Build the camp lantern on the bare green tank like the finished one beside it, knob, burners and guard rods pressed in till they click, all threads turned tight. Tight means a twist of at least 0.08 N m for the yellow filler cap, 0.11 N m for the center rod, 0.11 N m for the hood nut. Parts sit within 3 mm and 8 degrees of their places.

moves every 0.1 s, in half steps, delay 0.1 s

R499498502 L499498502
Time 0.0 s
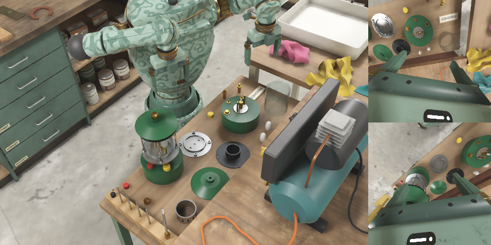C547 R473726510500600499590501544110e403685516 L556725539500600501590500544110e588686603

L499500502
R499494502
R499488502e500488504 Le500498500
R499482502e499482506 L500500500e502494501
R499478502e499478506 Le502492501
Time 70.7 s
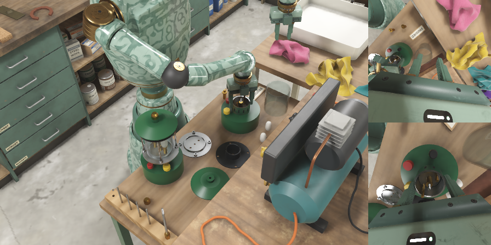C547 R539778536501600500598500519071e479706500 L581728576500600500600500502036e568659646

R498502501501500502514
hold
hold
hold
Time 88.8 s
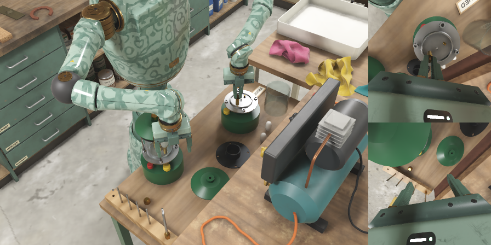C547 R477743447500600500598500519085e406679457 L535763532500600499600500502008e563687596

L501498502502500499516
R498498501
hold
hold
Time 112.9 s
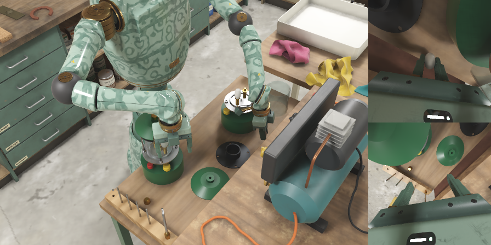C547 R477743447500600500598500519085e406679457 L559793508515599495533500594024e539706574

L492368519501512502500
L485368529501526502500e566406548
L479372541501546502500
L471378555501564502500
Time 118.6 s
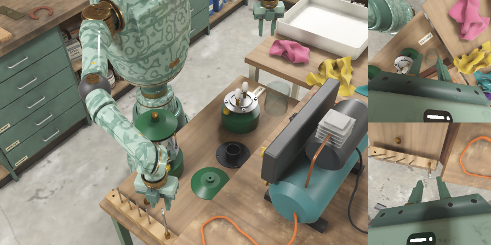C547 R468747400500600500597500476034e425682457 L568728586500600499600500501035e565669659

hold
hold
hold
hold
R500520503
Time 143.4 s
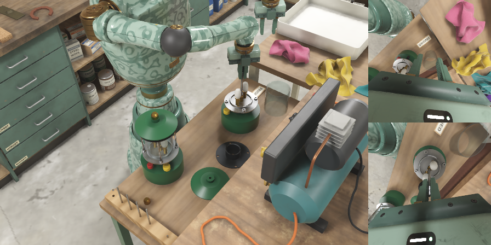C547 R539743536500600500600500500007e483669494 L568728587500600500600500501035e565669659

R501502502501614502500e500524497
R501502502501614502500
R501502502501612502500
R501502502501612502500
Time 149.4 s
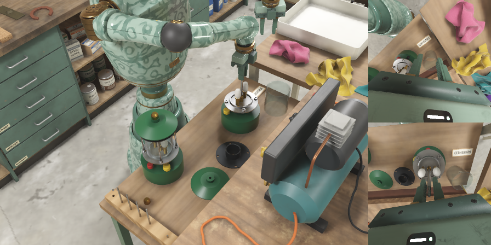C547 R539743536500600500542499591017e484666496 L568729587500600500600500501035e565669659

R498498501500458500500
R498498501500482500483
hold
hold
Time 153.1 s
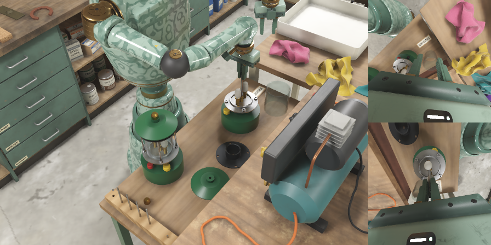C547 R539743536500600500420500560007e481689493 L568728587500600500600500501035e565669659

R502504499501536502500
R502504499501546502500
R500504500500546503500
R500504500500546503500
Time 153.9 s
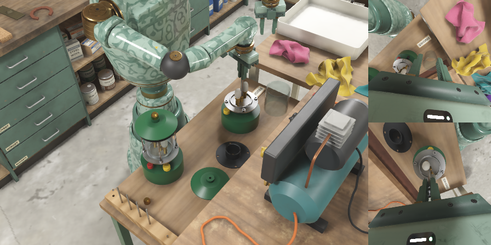C547 R539743536501600500438501579007e481691493 L568728587500600500600500501035e565669659

hold
R500500500502500499510
hold
hold
hold
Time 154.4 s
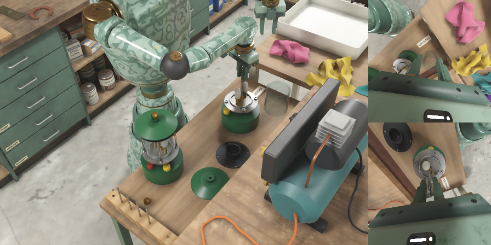C547 R539743536501600500438501579017e481691493 L568728587500600500600500501035e565669659

R499496498
R499478498
R500452500
R497418500
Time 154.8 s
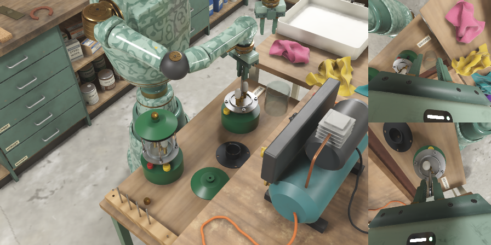C547 R539741536501600500438500579017e481690493 L568729587500600500600500501035e565669659

R495394494498498501500
R485402474500484500500
R477430453500466500503
R467468430500442500500
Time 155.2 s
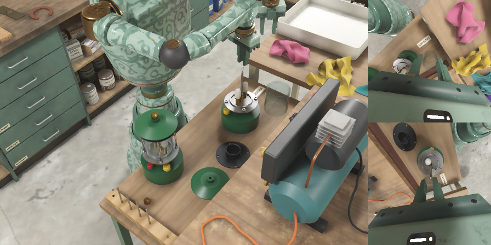C547 R538722534501600500435501576017e481677490 L568728587500600500600500501035e565668659

R461498419500424500500
R456518408500414500500
R452524401500412500500
R450526397500412500500
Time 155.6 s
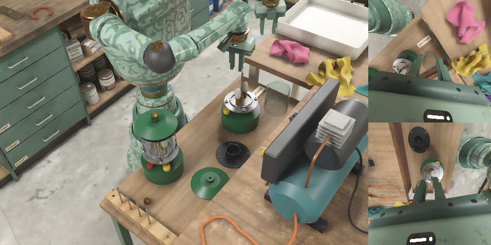C547 R530720517501600500406501535020e470672478 L568729587500600500600500501035e565669659

R448526399500412500500
R445526401499410498503
R440526405499410498500
R438526409500412500500
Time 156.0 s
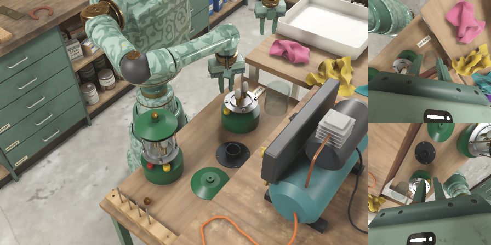C547 R520726496501600501404501471021e453671466 L568729587500600500600500501035e565669659

R435526411500412500500
R432526414499410498500
R430526418499410498500
R427526420497412500500
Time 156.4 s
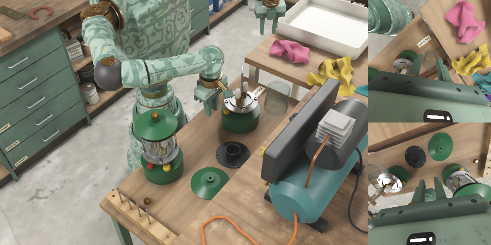C547 R506731477500600501441501419023e436670459 L568729587500600500600500501035e565669659

R424526422497412500503
R419526426499410498500
R416526428500410500500
R412524434500410500500
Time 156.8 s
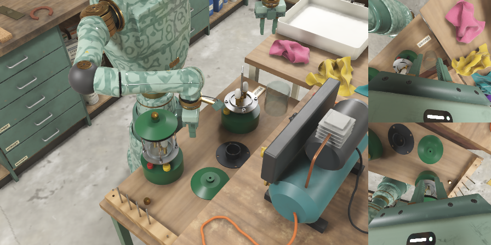C547 R490737460500600501501501400026e419670457 L568729587500600500600500501035e565669659

R411524435499412498500
R407526440499412498500
R404526442500410500503
R401526445500410500500
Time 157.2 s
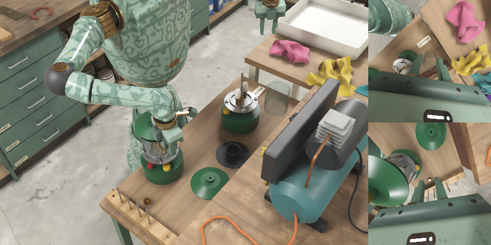C547 R471743447501600501561500421026e401671458 L568728587500600500600500501035e565669659

R401526445499410498500
R403526448497412500500
R409526453498412501500
R424534460498422501500
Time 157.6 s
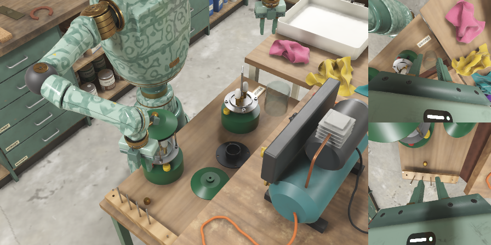C547 R450748435501600501596500474029e386674463 L568728587500600500600500501035e565669659

R439544469500438500500
R456560478500464500500
R471570485
R487562492
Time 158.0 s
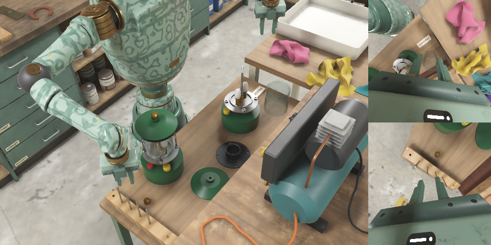C547 R437758428500600501598500518029e381676465 L568728587500600500600500501035e565669659

R496544498
R500522500
hold
hold
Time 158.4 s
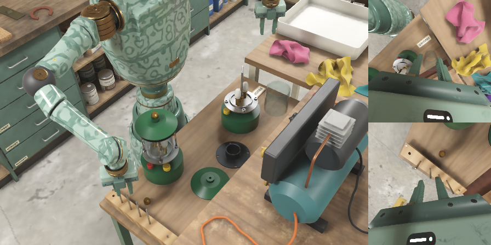C547 R435768427500600501598500519029e384678464 L568728587500600500600500501035e565669659

hold
hold
R502520503
R504540505
R502546503
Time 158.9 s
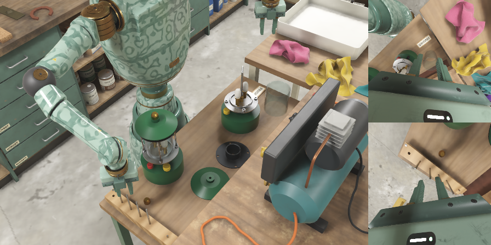C547 R435769428500600501598500518029e384678464 L568728587500600500600500501035e565668659

R501538502e520504493
R498522501
hold
hold
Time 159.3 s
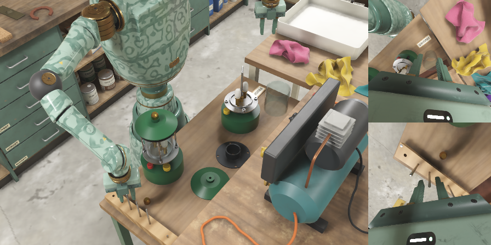C547 R436777428500600501598500519029e389680462 L568728587500600500600500501035e565668659

R500498500500500500471
hold
hold
hold
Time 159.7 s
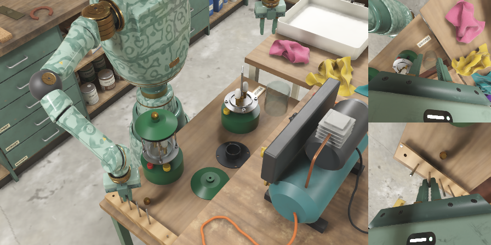C547 R436777428500600501598500519005e389680462 L568728587500600500600500501035e565668659

hold
hold
R500476500
R500448500
R502416503
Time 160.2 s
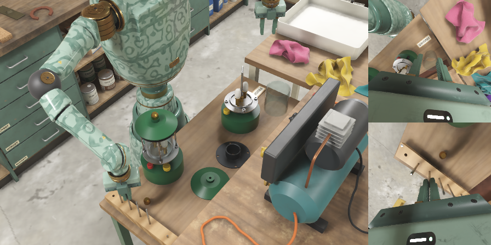C547 R436774428500600501598500519005e388679462 L568729587500600500600500501035e565669659

R512394509
R530388520
R551396531
R574416544500502500500
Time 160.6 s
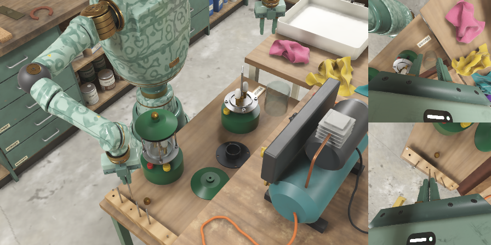C547 R440753430500600500598500518005e381675465 L568728587500600500600500501035e565668659

R591436557500504500500
R600452562501504502500
R604462564501504502500e575474473
R605468569502504499500e580470477
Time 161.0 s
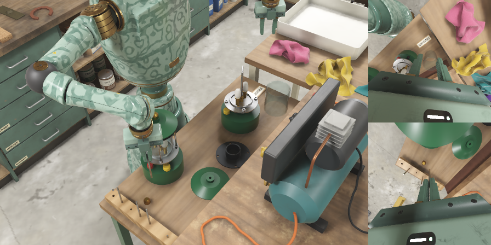C547 R459740442499600500599501516005e389672462 L568728587500600500600500501035e565668659

R602470571502504499500e582476483
R598472574502504499500
R598476576500504500500
R598478579499504498500
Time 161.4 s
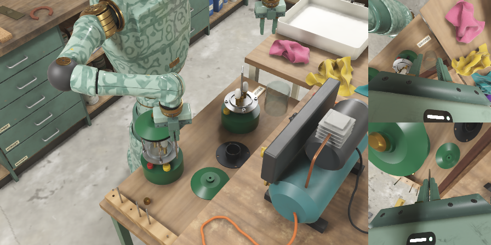C547 R480734457499600500599501513005e407667458 L568728587500600500600500501035e565669659

R597480582500506497500
R594482584502506499500
R591484587502504499500
R589486588502504499500
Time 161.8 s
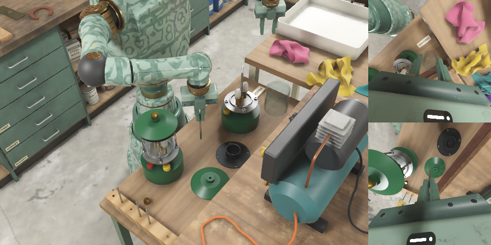C547 R501731474499600500600501509005e428664458 L568728587500600500600500501035e565669659

R588488589
R586492593500504500500
R584494594499504498500
R581496597500504497500
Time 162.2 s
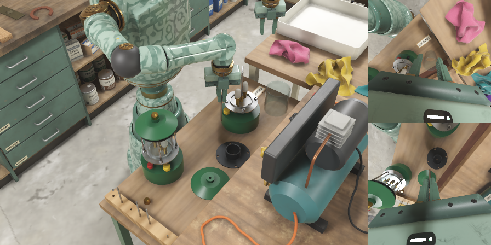C547 R519729493499600500600501506005e450663465 L568728587500600500600500501035e565669659

R579500598500504497500
R576514593502506499500
R570532585
R547554559
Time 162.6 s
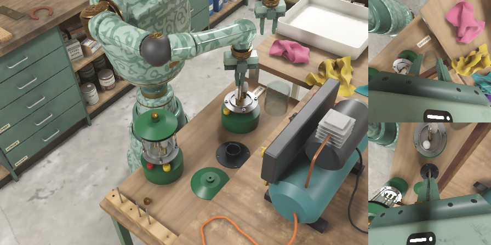C547 R536730513499600501600501502005e470665479 L568728587500600500600500501035e565669659

R526566531499502498500
R509558508
R503542500
R499522498
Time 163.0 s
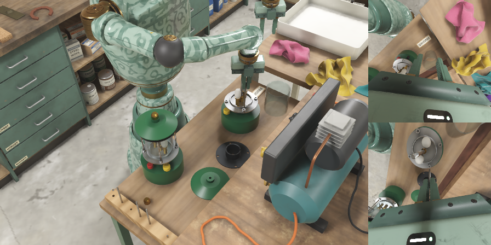C547 R541742520499600500600501501005e478673487 L568728587500600500600500501035e565669659

hold
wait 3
R500498500
hold
hold
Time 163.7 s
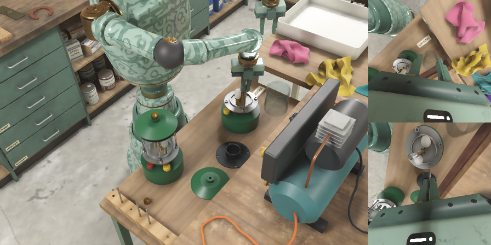C547 R541744519500600500600500501005e478674487 L568729587500600500600500501035e565669659

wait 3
R498500504
R497502510
R497504512
R499506508
R500508503
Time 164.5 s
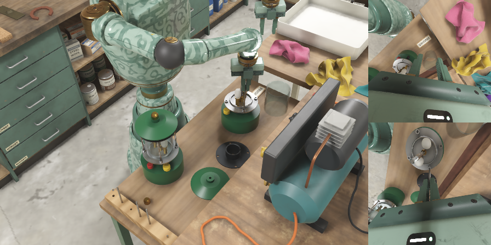C547 R541745521500600500600500501005e478675487 L568729587500600500600500501035e565669659

R498510501
R498512501
R498512501
R500510500
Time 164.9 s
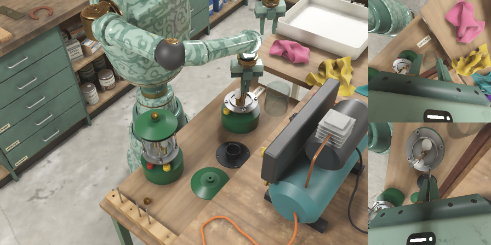C547 R540747521500600500600500501005e479676488 L568728587500600500600500501035e565669659

R499510498
R499510498
R499514498
R499518498
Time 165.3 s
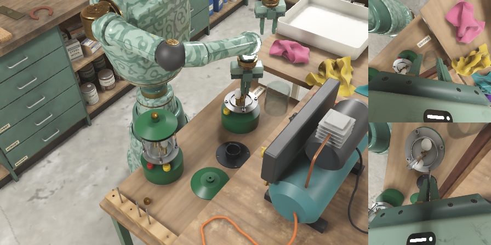C547 R541748521500600500600500501005e479677488 L568728587500600500600500501035e565669659

R499520498
R500520500
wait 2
R500510500
R500502500
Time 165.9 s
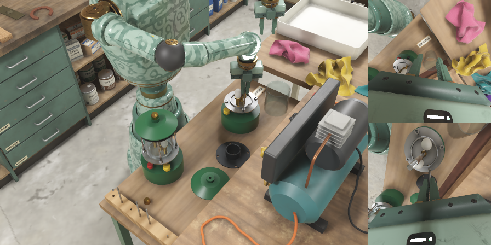C547 R540748521500600500600500501005e479677488 L568728587500600500600500501035e565669659

R500500500
R500500500500500500511
hold
hold
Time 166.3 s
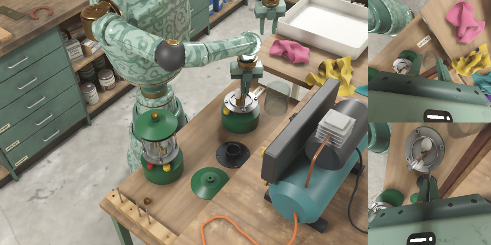C547 R540748521500600500600500501007e479677488 L568728587500600500600500501035e565669659

hold
R497494500
R497474500
R498450497
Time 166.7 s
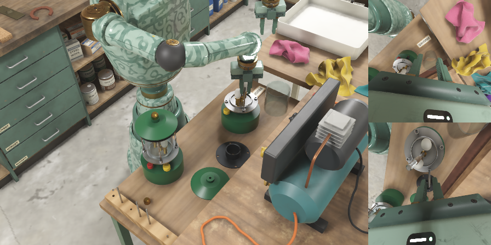C547 R540748521500600500600500501016e479677488 L568728587500600500600500501035e565669659

R490424487
R479414468500498500503
R457442437
R440482410500498500500
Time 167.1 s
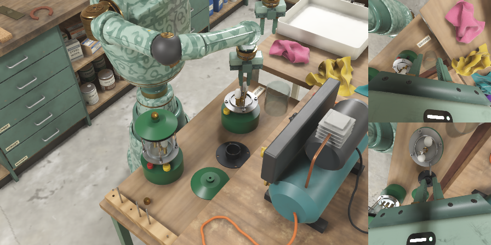C547 R539734518500600500600500502017e476668484 L568729587500600500600500501035e565669659

R432512396e418506429
R430526395500498500500e415518434
R428532399
R425530401500498503503
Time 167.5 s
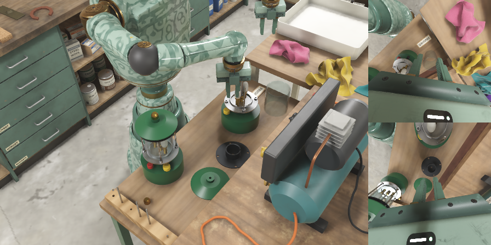C547 R525734498501600500600499503019e459667470 L568728587500600500600500501035e565669659

R424528402
R422528404500498500500
R420530408500496500500
R418530409498498501503
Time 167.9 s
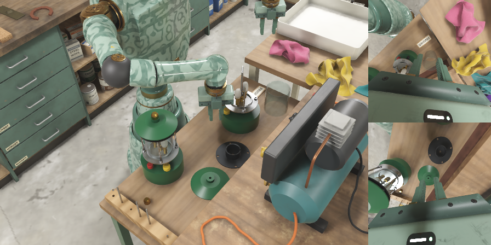C547 R509741477500600501600500505022e441670461 L568728587500600500600500501035e565669659

R417530410498498501500
R414528412
R410528415500498500500
R410528418
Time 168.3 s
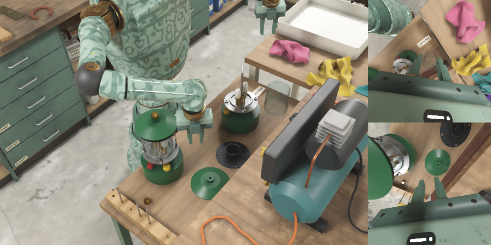C547 R492747459500600501600500507025e422672457 L568729587500600500600500501035e565669659

R408528419498498501500
R406528423498498501504
R405528424
R403528425500498500503
